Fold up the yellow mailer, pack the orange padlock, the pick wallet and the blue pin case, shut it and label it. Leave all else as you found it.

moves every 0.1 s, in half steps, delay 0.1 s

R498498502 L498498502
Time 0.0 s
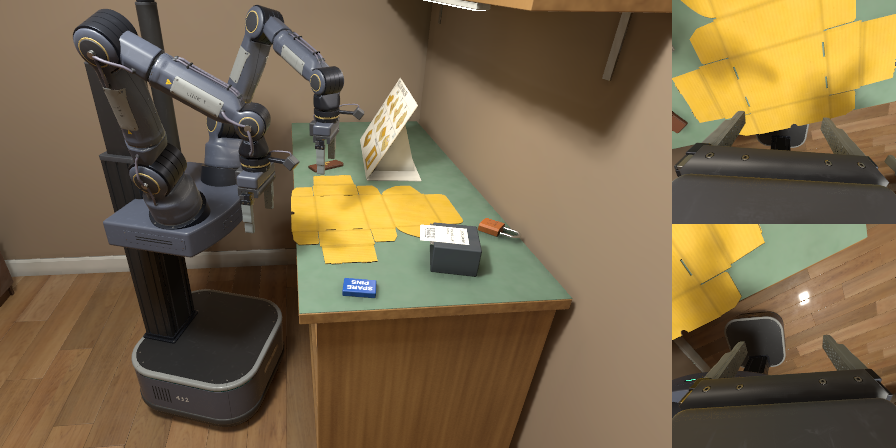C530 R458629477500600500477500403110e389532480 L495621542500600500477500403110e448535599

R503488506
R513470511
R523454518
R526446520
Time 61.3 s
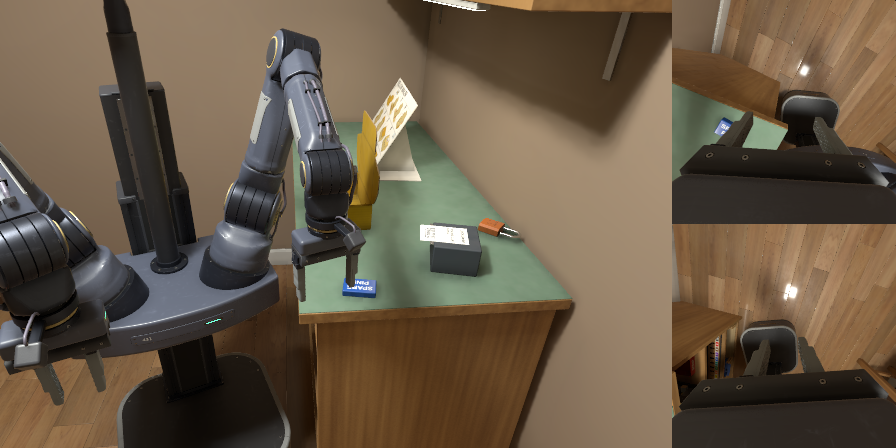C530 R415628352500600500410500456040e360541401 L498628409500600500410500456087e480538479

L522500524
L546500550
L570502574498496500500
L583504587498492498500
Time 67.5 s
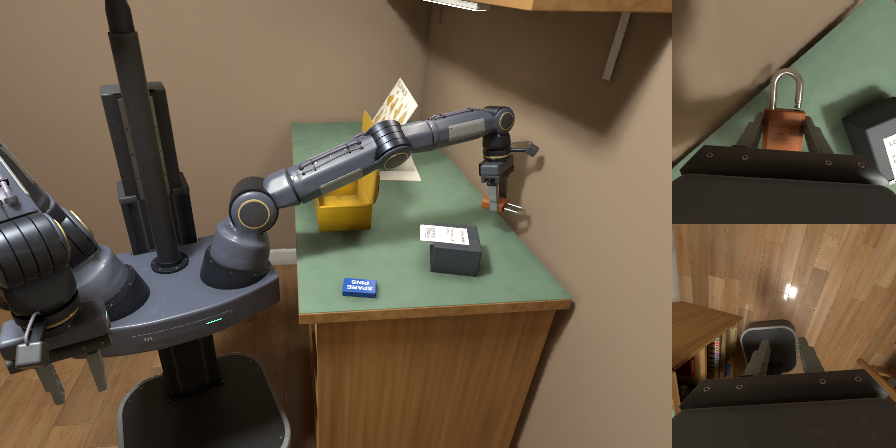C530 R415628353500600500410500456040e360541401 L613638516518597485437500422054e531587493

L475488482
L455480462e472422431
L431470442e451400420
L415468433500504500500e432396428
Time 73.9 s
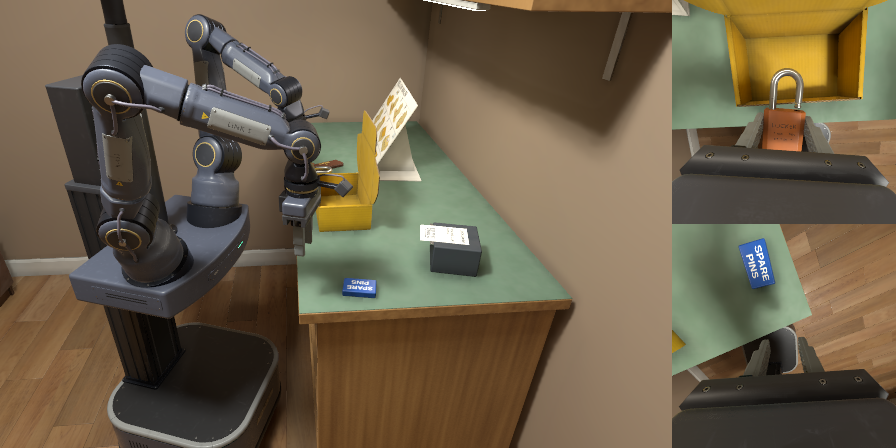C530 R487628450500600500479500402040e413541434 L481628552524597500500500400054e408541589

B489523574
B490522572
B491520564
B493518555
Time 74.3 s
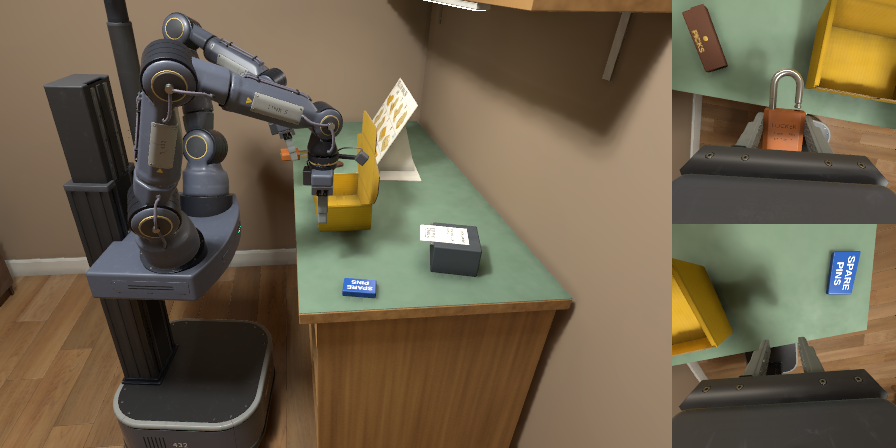C530 R495628483500600500501500400040e427541452 L467628582523597505522500402054e387541602

B494514545
B496511534
B497506520
hold
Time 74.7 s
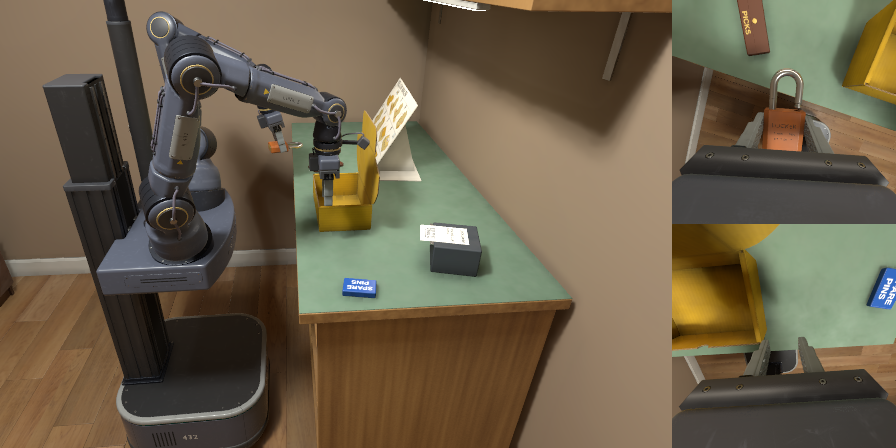C530 R497628503500600500513500401040e434541465 L457628597523597508534500406054e374541608

hold
hold
hold
hold
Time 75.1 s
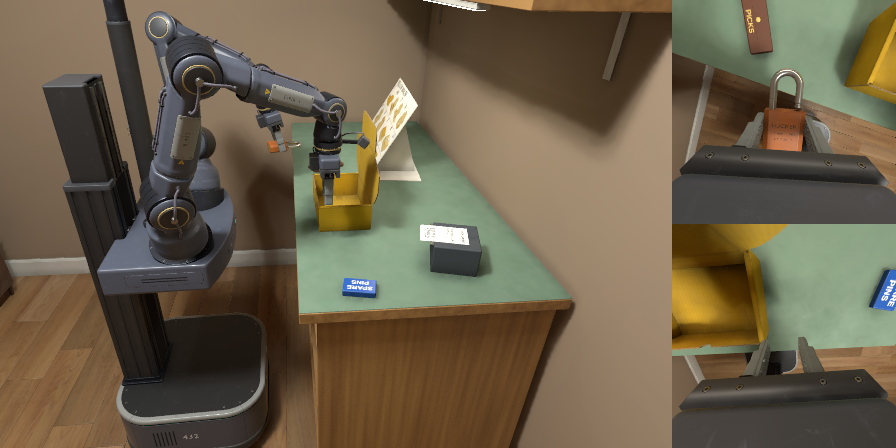C530 R497628503500600500513500401040e434541466 L456628597522597508534500406054e372541608

R507494470500500500478 L520494478500502500500
R515492441500500500460 L544492454500504500500
R523490422 L568492432500508500500
R521488419500502500500 L579490420500512498500
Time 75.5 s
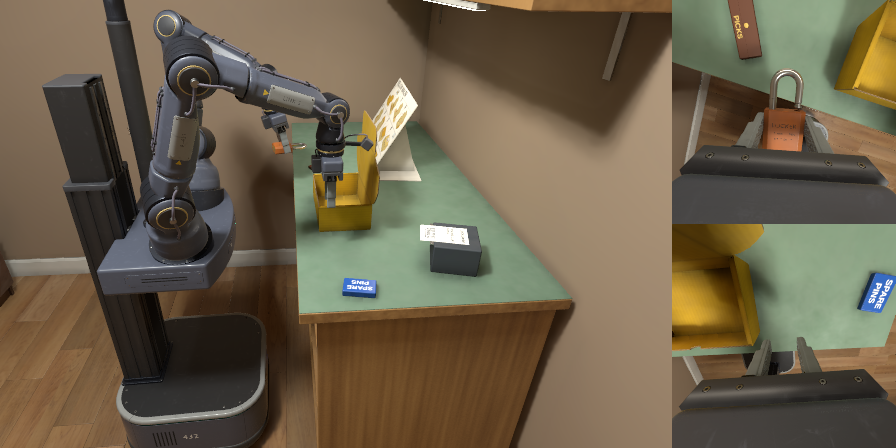C530 R499627495500600500513500401029e433541464 L463627591522597508533500405054e379540609

R516490429 L586490415500514498500
R512492451 L584490415500514498500
R506494472 L586492413500512498500
L583496417500512498500
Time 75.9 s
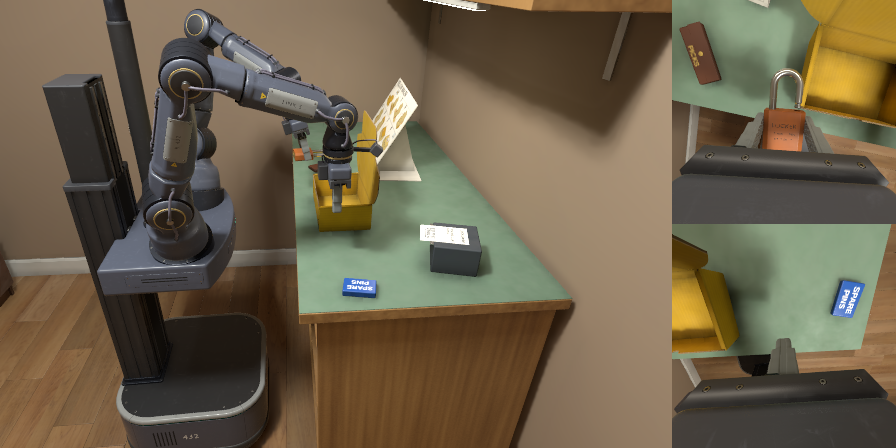C530 R503626482500600500512500401000e432542460 L482626573523597506523500403054e402539606

L577508424500514500500
L566522435500514500500
L542534459498510498500
L520538480498506498500
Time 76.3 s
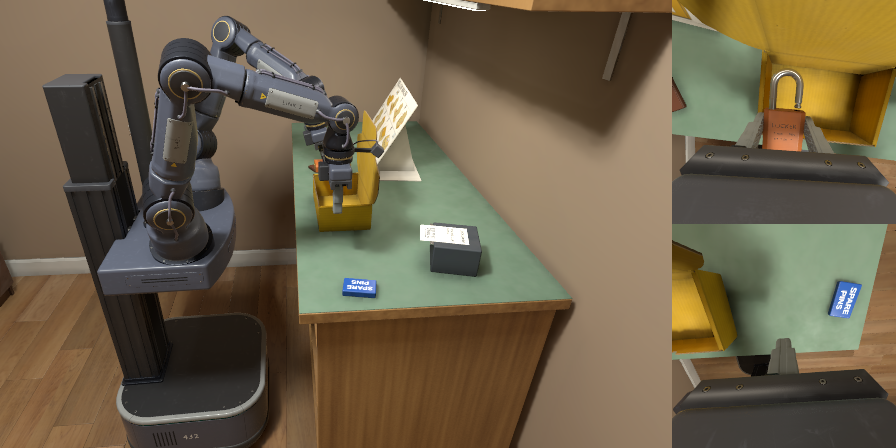C530 R503626482500600500512500401000e432542460 L498630557523597504514501401054e423543599

L504524496
hold
hold
hold
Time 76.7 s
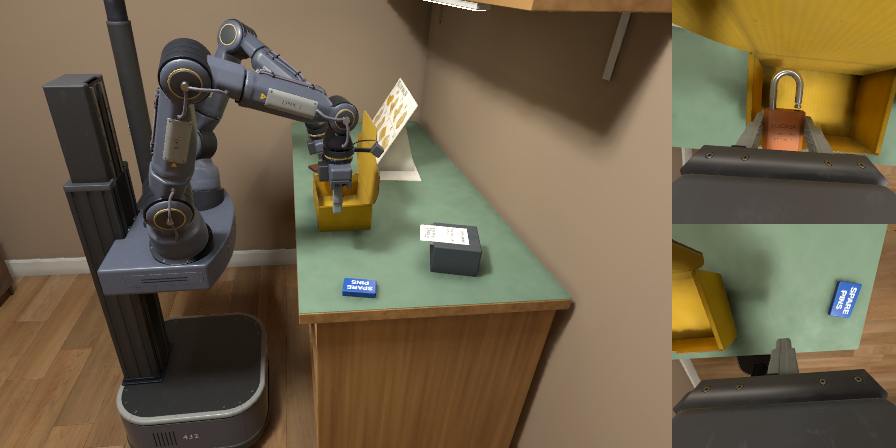C530 R503625482500600500512500401000e432542460 L499635556524597503512500401054e428545597

hold
L498496500
R498498502
hold
hold
R498498502
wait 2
R498498500 L498524500
L498552500
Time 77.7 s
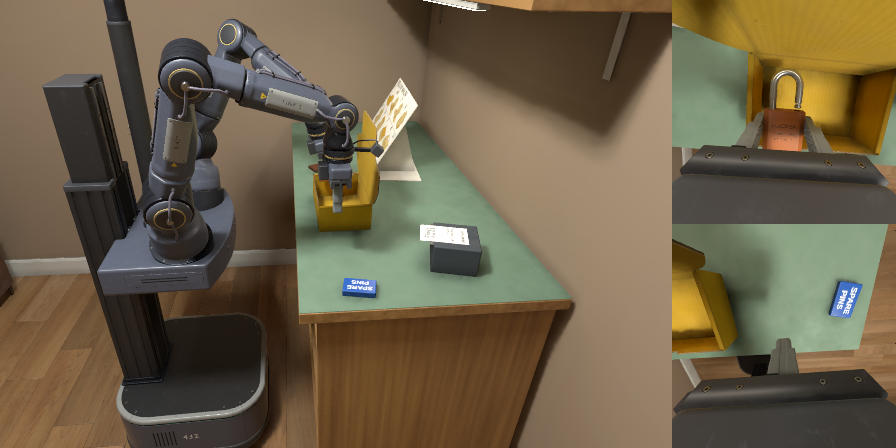C530 R503625482500600500512500401000e432542460 L499635556524597503512500401054e428545597

L498568502
L498568500
L498554500
L496538500
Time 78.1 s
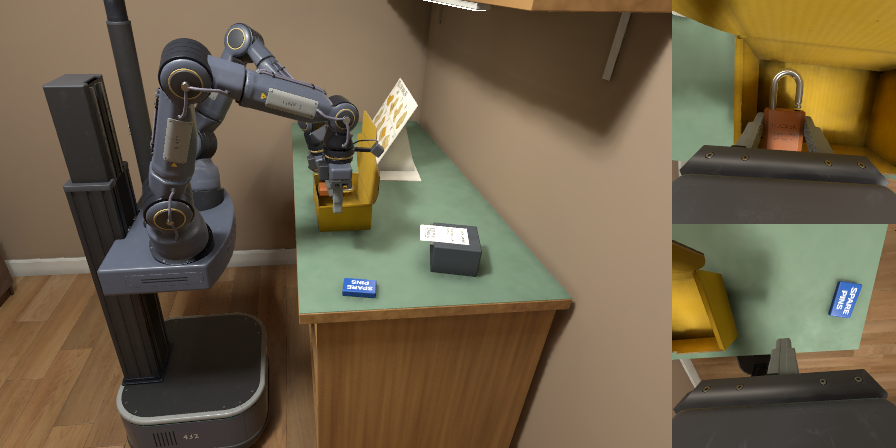C530 R503625482500600500512500401000e432542460 L499649556524597503513500401054e434548594

L498522502
L498516500500500500510
hold
hold
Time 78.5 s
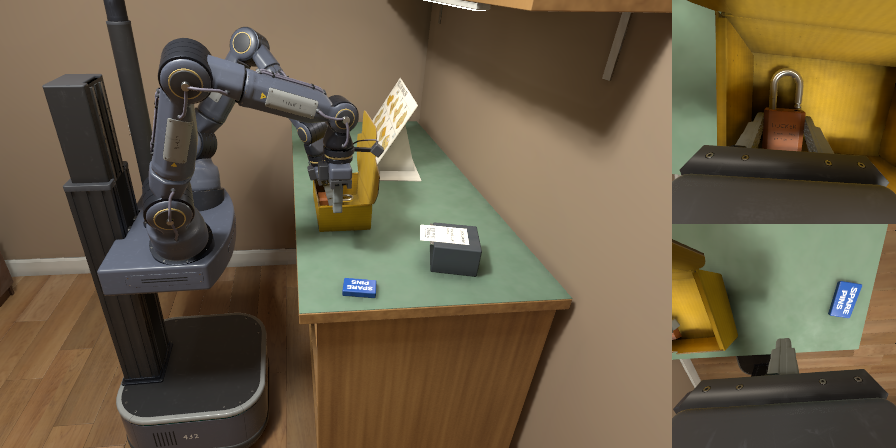C530 R503625482500600500512500401000e432542460 L499656556524597503512500401054e438550593

hold
hold
L498500502
hold
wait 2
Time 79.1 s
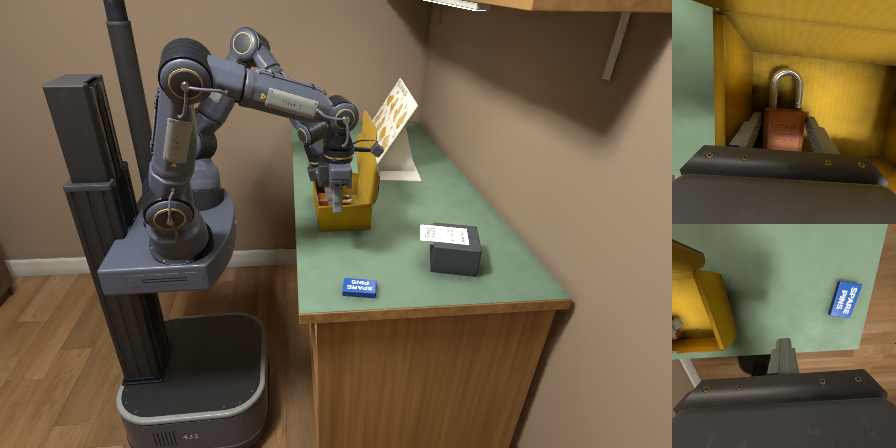C530 R503625482500600500512500401000e432542460 L499656556524597503512500401064e438550593

hold
R503504484500492500525 L498486500
R511512467500480500540 L498472500
R518520449500462500540 L498454500
R523524440500444498540 L498440500
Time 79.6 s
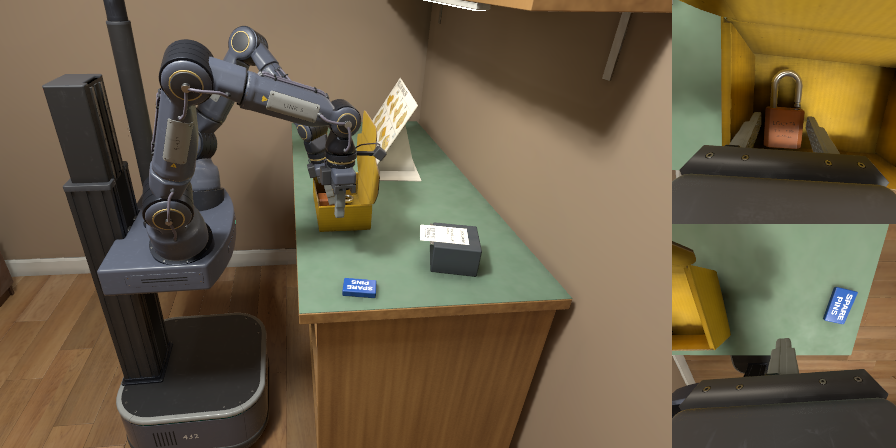C530 R505627477500600500522500403000e433542460 L499652556524597503512500401064e436549593

R524526436500436498540 L498428500
R524526434500434500540 L497420508500500500504
R523528438498436500540 L497428540500498500500
R523532440498434498540 L493442578500494502508
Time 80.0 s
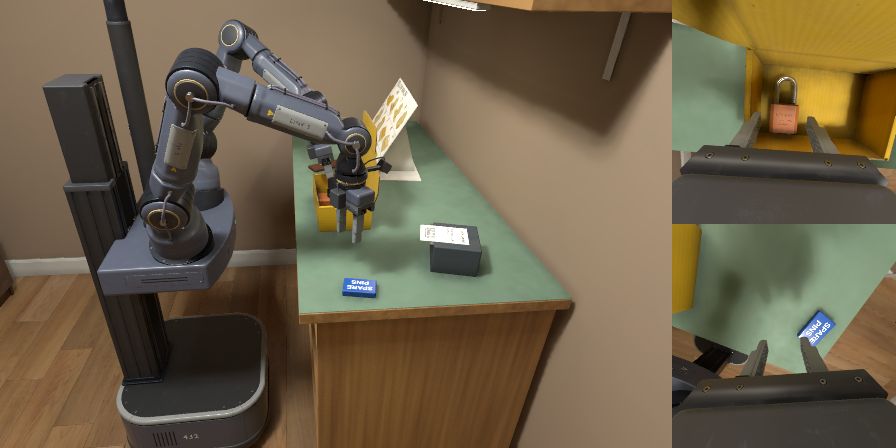C530 R511633463500600501563501423054e437545456 L499637557524597503512500401064e429545596

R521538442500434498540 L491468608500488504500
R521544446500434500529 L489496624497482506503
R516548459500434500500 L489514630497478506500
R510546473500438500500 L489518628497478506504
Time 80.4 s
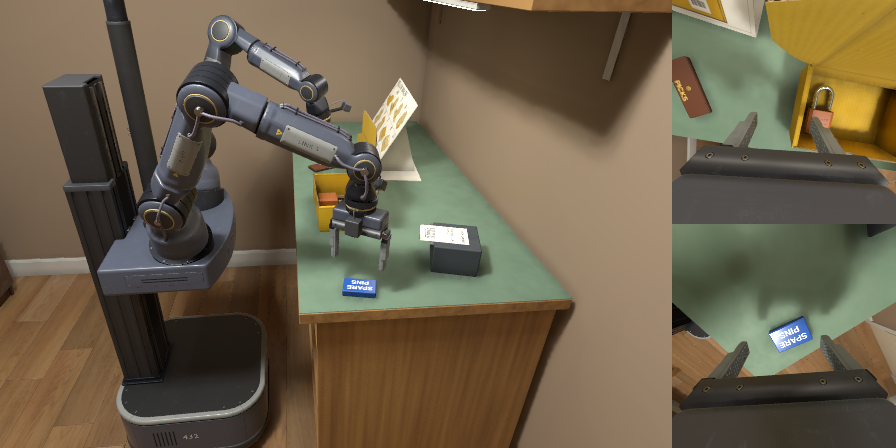C530 R515642451500600500592500462104e443550451 L497632580521598504523499403075e419543604

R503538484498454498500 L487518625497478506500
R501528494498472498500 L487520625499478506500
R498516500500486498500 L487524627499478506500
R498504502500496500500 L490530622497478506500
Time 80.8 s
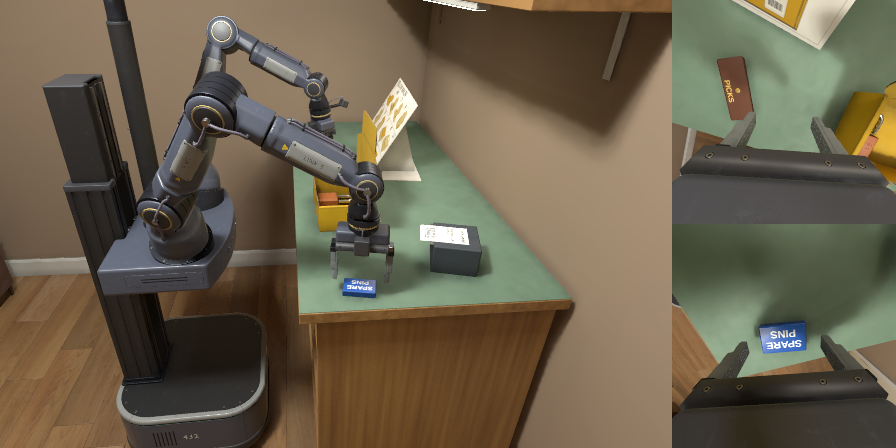C530 R517650448500600500600500491104e447554448 L495637607515599505538499408079e416544610

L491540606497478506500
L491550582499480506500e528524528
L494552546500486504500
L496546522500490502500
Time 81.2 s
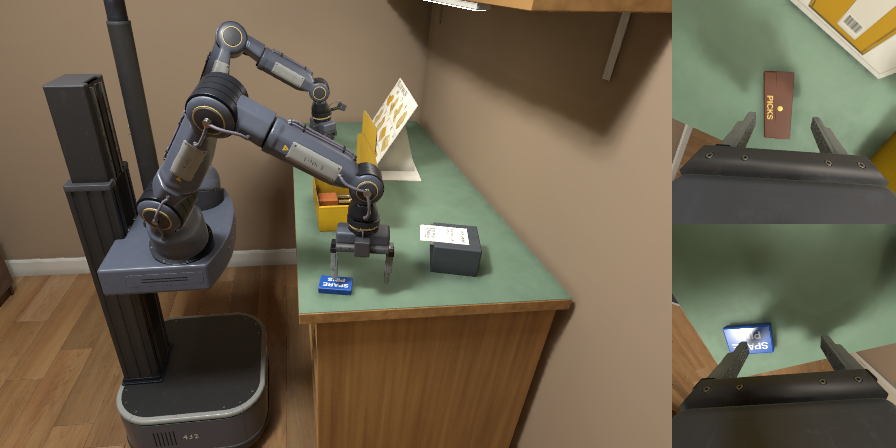C530 R517650449500600500600500491104e447554448 L493646628510599506552500414079e419548616

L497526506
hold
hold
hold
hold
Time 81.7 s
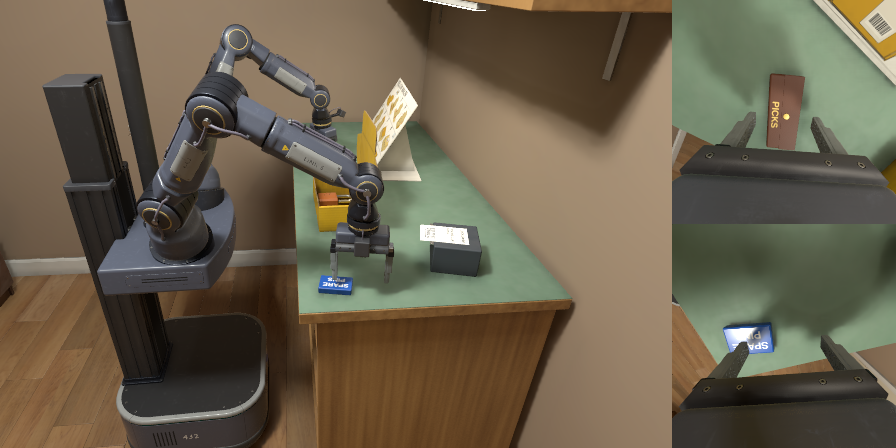C530 R516650449500600500600500491104e447554448 L493651629509599506554500416079e422550618

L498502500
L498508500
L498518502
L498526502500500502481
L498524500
